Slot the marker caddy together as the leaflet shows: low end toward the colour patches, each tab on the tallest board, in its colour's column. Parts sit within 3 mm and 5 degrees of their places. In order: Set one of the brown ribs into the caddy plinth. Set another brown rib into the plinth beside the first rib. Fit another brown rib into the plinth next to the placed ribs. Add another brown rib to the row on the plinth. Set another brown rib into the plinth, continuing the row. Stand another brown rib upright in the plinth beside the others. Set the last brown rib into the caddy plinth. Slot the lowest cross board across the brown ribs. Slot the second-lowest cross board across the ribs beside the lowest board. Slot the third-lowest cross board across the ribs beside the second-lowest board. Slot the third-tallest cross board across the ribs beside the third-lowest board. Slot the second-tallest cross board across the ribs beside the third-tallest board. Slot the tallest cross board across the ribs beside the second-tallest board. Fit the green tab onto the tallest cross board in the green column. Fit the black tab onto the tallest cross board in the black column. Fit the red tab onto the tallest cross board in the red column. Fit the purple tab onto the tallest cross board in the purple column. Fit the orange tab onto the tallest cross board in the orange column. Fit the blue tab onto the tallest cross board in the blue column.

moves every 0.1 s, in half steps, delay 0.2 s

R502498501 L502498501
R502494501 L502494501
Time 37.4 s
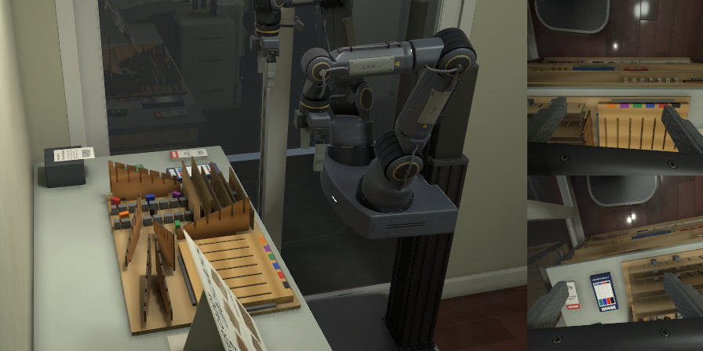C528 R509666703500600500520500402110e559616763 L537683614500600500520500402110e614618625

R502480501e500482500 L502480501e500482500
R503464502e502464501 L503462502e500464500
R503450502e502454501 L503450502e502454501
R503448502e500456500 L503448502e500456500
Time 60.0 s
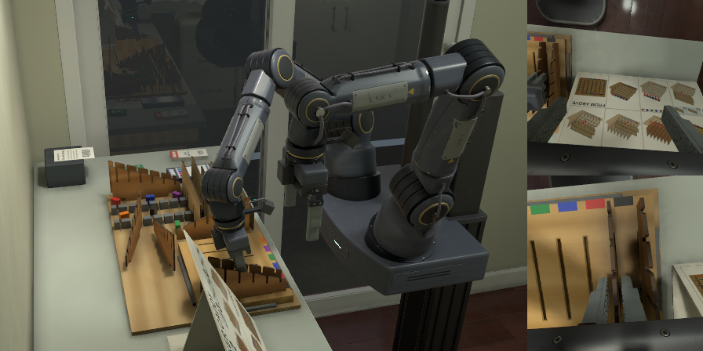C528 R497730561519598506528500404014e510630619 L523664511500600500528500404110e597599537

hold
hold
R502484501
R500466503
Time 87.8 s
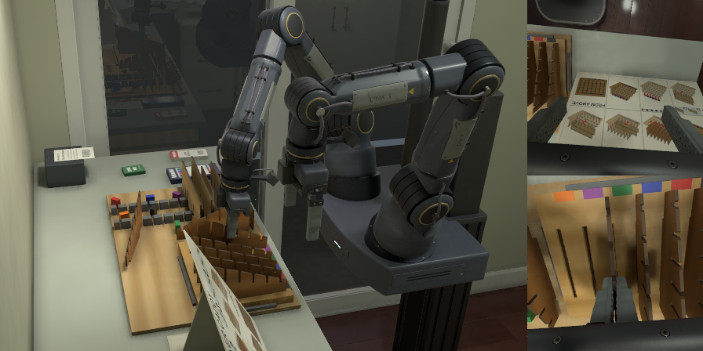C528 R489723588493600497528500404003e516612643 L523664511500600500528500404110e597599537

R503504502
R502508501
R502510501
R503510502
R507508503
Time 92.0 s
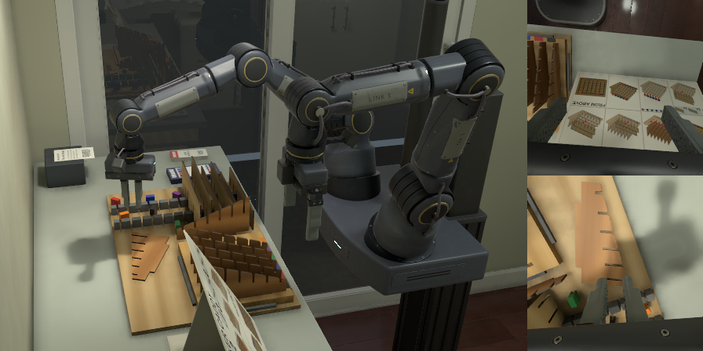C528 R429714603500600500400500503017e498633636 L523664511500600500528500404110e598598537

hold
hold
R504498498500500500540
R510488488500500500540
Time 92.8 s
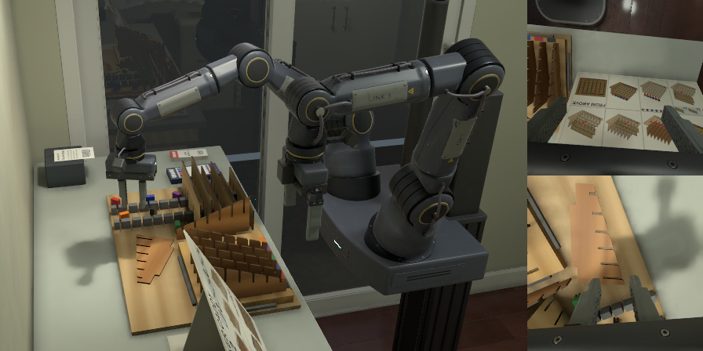C528 R433711597500600500400500503047e500632633 L523664511500600500528500404110e598598537

R544534433
R527564460500498500500
R515588481
R504602498
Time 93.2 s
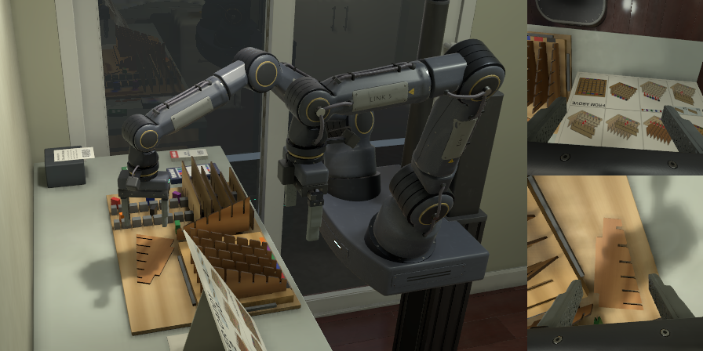C528 R441716583500600500400500501076e502633627 L524664511500600500528500404110e598599537

R502596501
R502572504
R503546502
R500518503
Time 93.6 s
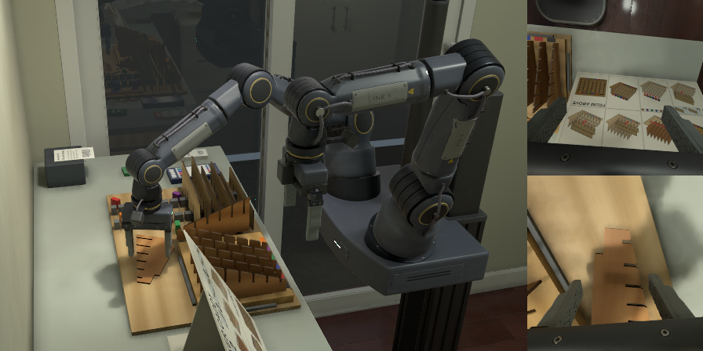C528 R442737582500600501400500500076e499641623 L523664511500600500528500404110e598599537

R502504501
hold
hold
R500506503
R499514502500502500500
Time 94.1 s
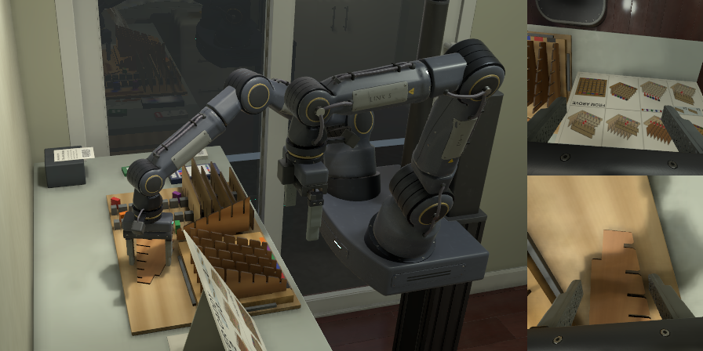C528 R442741582500600500400500500076e498644622 L524664511500600500528500404110e598599537

hold
hold
hold
hold
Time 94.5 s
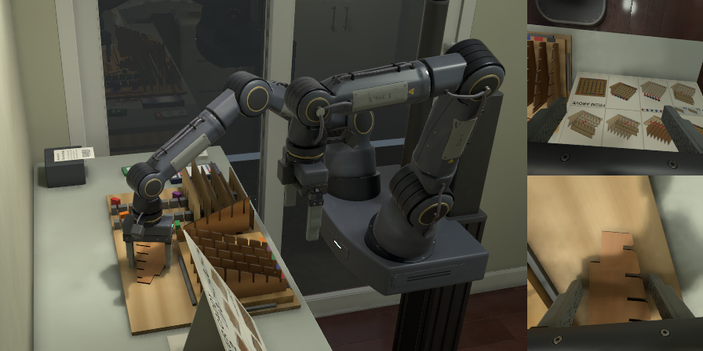C528 R442743582500600500400500501076e497646622 L523664511500600500528500404110e598599537

hold
R502502501
R502504501
R500506503
R500504503
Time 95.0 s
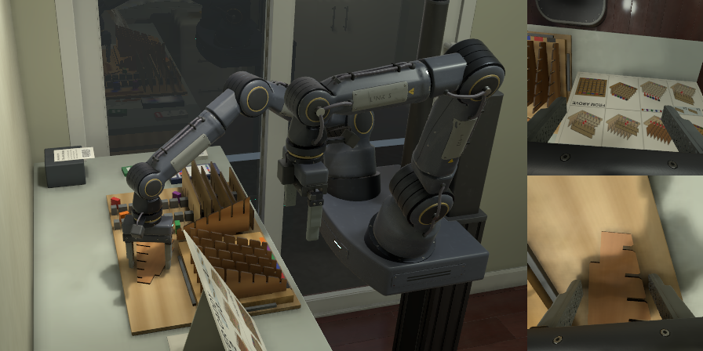C528 R442743582500600500400500501076e497646622 L523664511500600500528500404110e598599537

R503504502
R503502502
R502502501
R500502503
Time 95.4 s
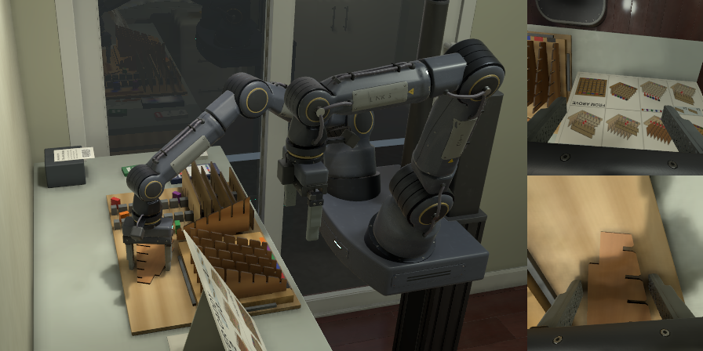C528 R442744582500600500400500501076e497646622 L523664511500600500528500404110e598599537

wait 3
R502496501500500500460
R502496501500500500460
R502496501500500500460
hold
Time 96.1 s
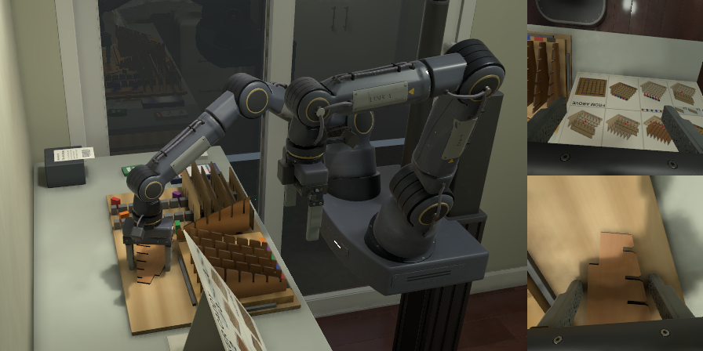C528 R442745582500600500400500501076e497647621 L523664511500600500528500404110e598599537

R502498501499500502460
R502498501499500502490
R500498503500500500490
R502500504498500499490
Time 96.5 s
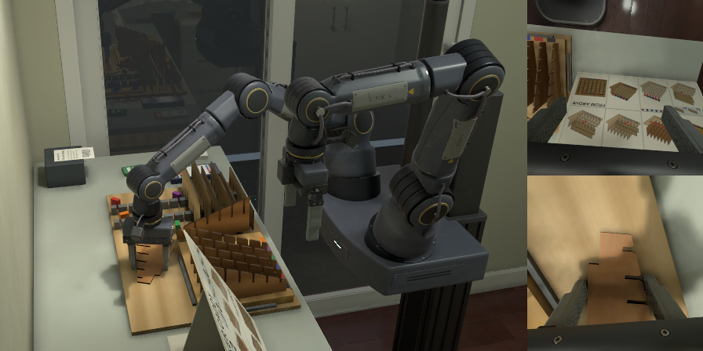C528 R442744582500600500400500501065e497646621 L523664511500600500528500404110e598599537

hold
R502498501500500500500
hold
hold
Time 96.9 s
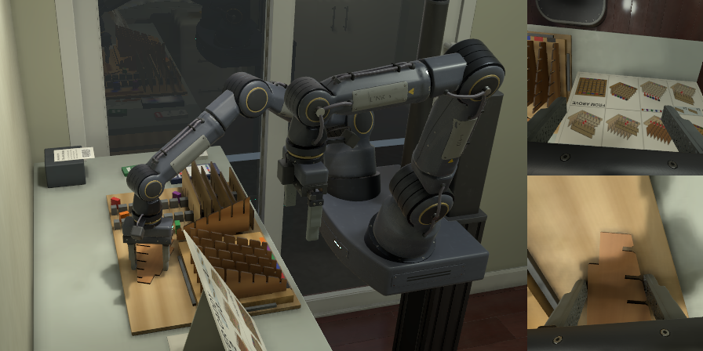C528 R442744582500600500400500501065e497646622 L523664511500600500528500404110e598599537

hold
R502488504
R502474504
R502450501
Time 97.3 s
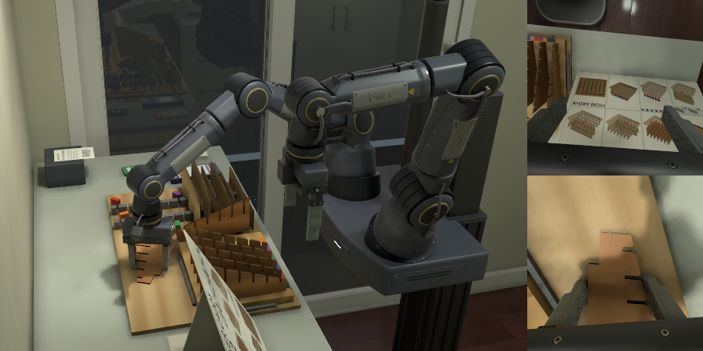C528 R442744582500600500400500501065e497647622 L523664511500600500528500404110e598599537

R503430502500498500500
R505414504500496503500
R511406506500490503500
R524402509501476508500
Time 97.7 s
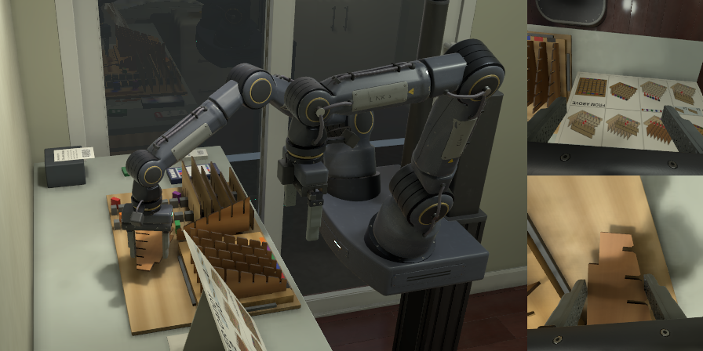C528 R442733582500600500400500500065e499641623 L523664511500600500528500404110e598599537

R537404512502464514500
R548402513501450518500
R556404517498442522500e563410563
R559402516495438522500e564414580
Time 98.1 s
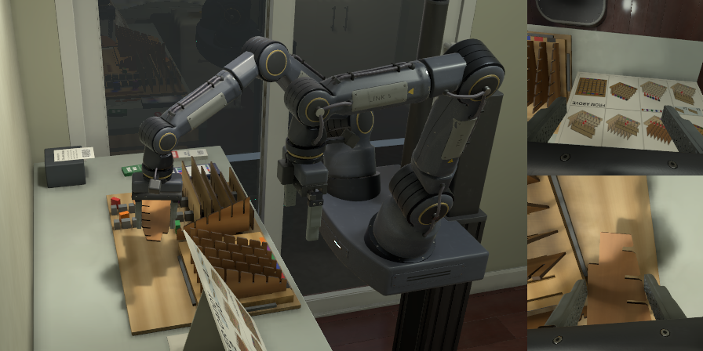C528 R447713583492600499402492480065e507626628 L523664511500600500528500404110e598599537

R562402516493438522500
R560404515491440521500
R562402512488438521500
R562412512486438517500
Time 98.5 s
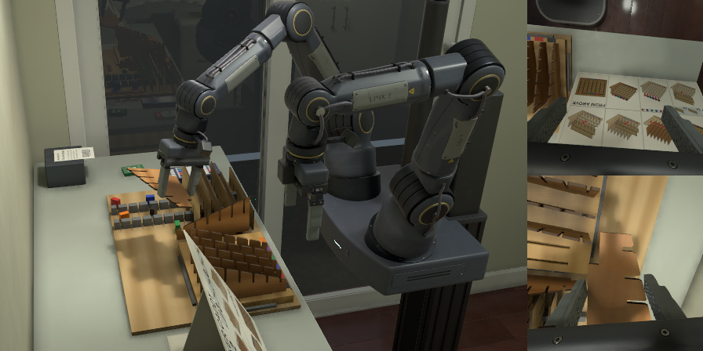C528 R459693586478597488423475441065e521608643 L523664511500600500528500404110e598599537

R562424512483438515500
R565444511482438513500
R565466511480440512500
R569482509480438509500
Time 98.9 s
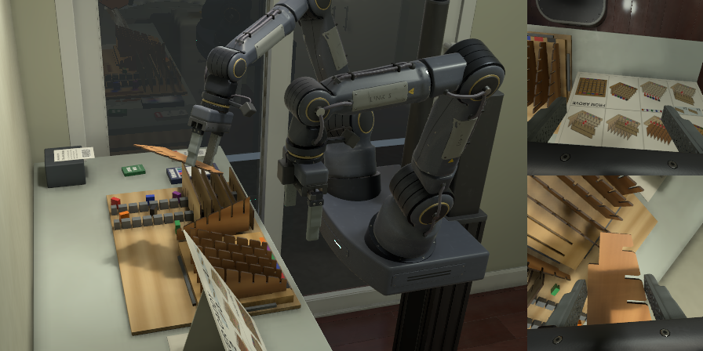C528 R474674589476590464465458416065e535599668 L523664511500600500528500404110e597599537

R569492509479438507500
R571496511478438505500
R571496513475438503500
R568496514477442500500
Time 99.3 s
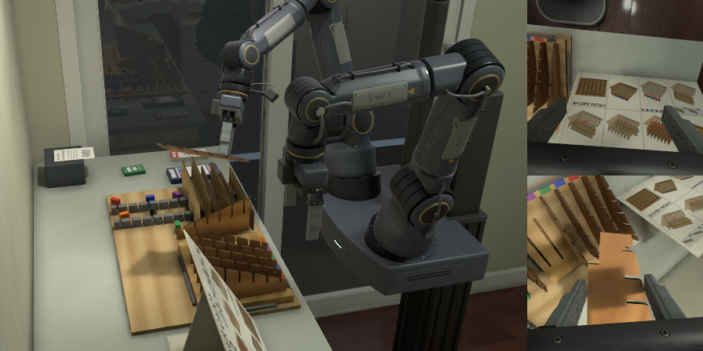C528 R487672590490583445502445416065e540599678 L523664511500600500528500404110e597599537

R562494512481448498500
R545494508486462499500
R529498505491476498500
R515498504496488499500
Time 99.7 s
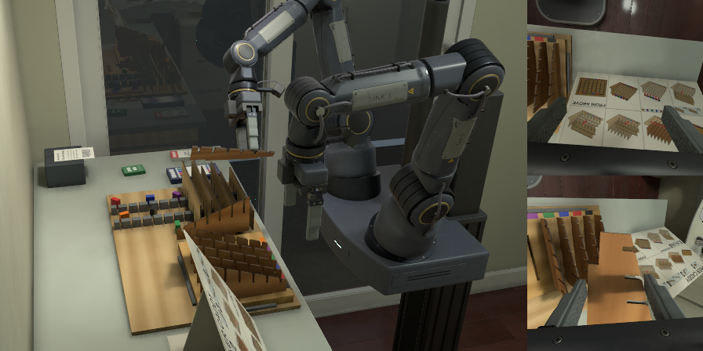C528 R500671593514574434532433433065e542599684 L523664511500600500528500404110e597599537

R506498502
hold
hold
hold
hold
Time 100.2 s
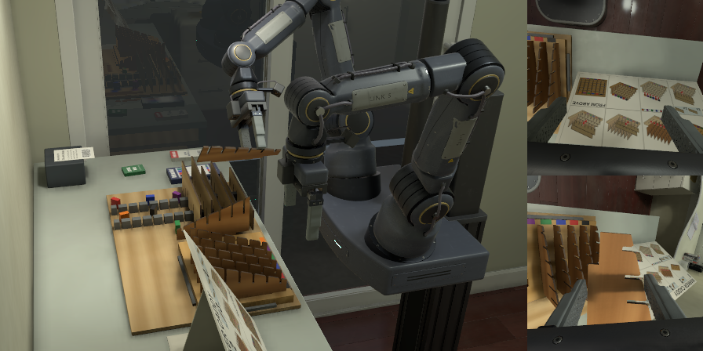C528 R503671593519572433537431437065e542600685 L523664511500600500528500404110e597599537

R502502501
hold
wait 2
L497498513504500501460
L493496528509500502460
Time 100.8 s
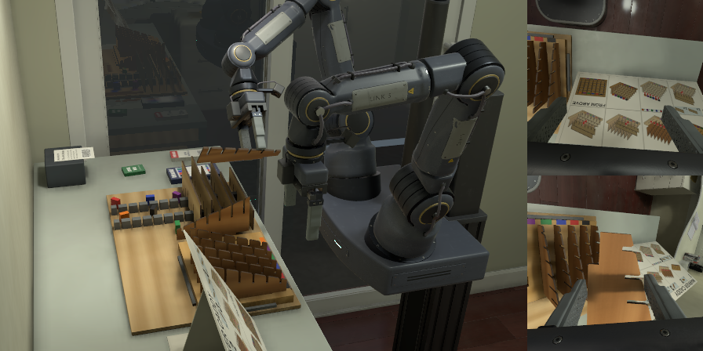C528 R503672593519572433537431437065e541600685 L523664511500600500528500404110e597599537

L483494553516500505460
L474494574524500509500
L468492592528500510460
L463490601532500511460
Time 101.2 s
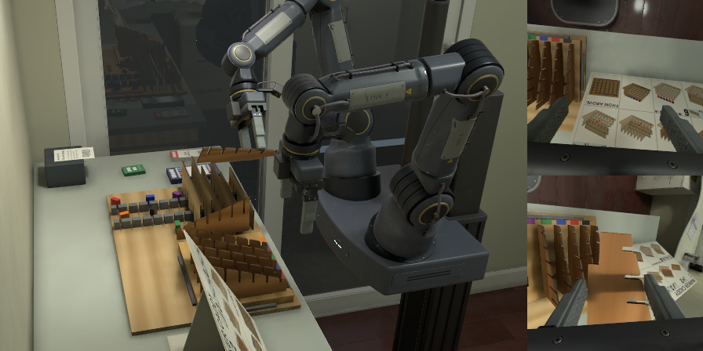C528 R503672593519572433537431437065e541600685 L521664519498600509528509405099e597599537

L462490605535500510460
L464490602535500510460
L463488604534500509471
L464488602532500511500
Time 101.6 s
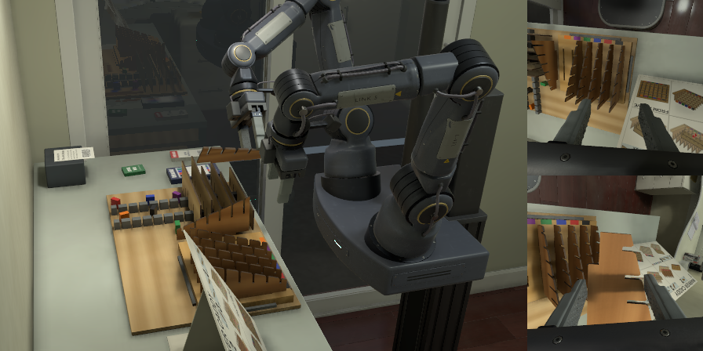C528 R503672593519572433537431437065e541600685 L511662542490593535527536411040e594599536

L463488604534500512500
L463486601534500512500
L465486595532500511500
L469488583529500508500
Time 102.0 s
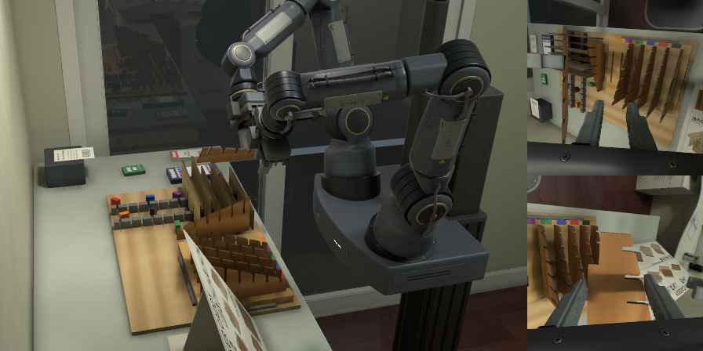C528 R503671593519572433537431437065e541600685 L504660561484583553524555420026e592599536

L480492561521500506500
L488494537513500506500
L498496516
L501498506
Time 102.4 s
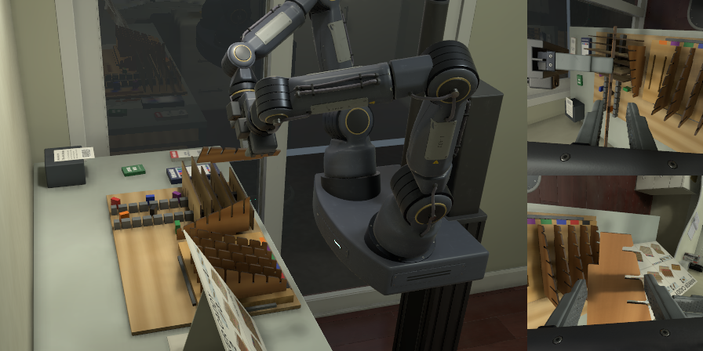C528 R502672593519572433537431437065e542600685 L498658577480571568520571432026e587599535

hold
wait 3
L503500500
L504500498
hold
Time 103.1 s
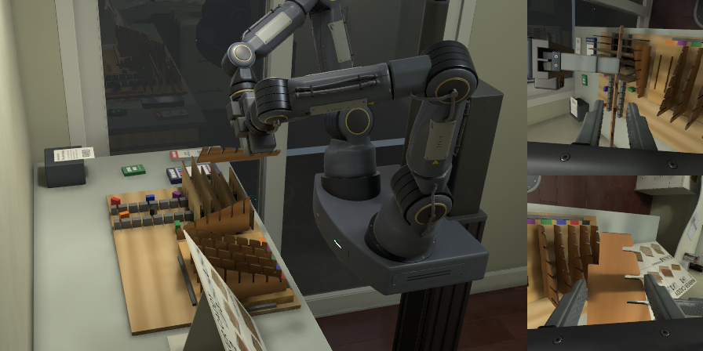C528 R503671593519572433537431437065e542600685 L498657578479570568520571433026e586599535

hold
hold
L499502504
L498506509
L498514516
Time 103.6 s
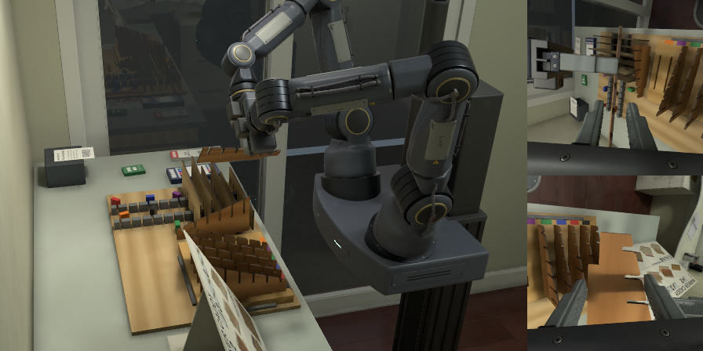C528 R503671593519572433537431437065e542600685 L498658577479570568520571433026e587599535

L497518520
L494522526
L495524529500502500500
L496526527
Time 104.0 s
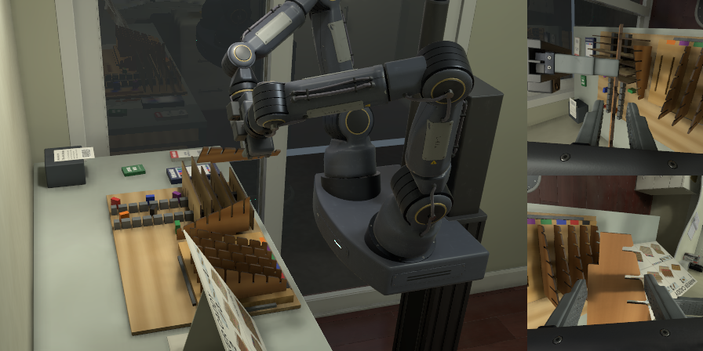C528 R503672593519572433537431437065e542600685 L497661581479570568520571433026e585600535

L496522525
L496516517
L498510512
hold
